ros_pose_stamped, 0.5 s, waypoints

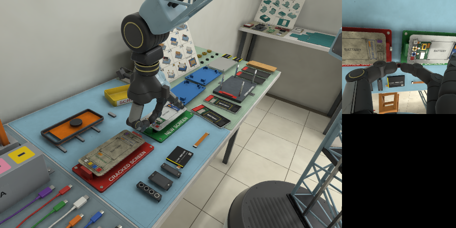R 723 -3 869, -7 -9 -99, -63 -77 11, 6, tips 0 -16 158, 30 120 162, 0 13 160, -30 121 160. Camera 740 554 1285, -12 -82 -56, -99 7 10
pose: {position: {x: 0.7233, y: -0.0035, z: 0.8694}, orientation: {x: 0.941, y: -0.334, z: -0.017, w: 0.053}}
gripper: {position: 0.0059}
thumb: {thumb_x: 0.0000, thumb_y: -0.0160, thumb_z: 0.1579}
index: {index_x: 0.0303, index_y: 0.1196, index_z: 0.1616}
middle: {middle_x: 0.0000, middle_y: 0.0131, middle_z: 0.1602}
ring: {ring_x: -0.0303, ring_y: 0.1209, ring_z: 0.1605}

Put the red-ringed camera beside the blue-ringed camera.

pose: {position: {x: 0.6962, y: -0.0364, z: 0.8474}, orientation: {x: 0.940, y: -0.335, z: -0.019, w: 0.056}}
gripper: {position: 0.0032}
thumb: {thumb_x: 0.0000, thumb_y: -0.0144, thumb_z: 0.1577}
index: {index_x: 0.0303, index_y: 0.1209, index_z: 0.1604}
middle: {middle_x: 0.0000, middle_y: 0.0115, middle_z: 0.1599}
ring: {ring_x: -0.0303, ring_y: 0.1209, ring_z: 0.1606}
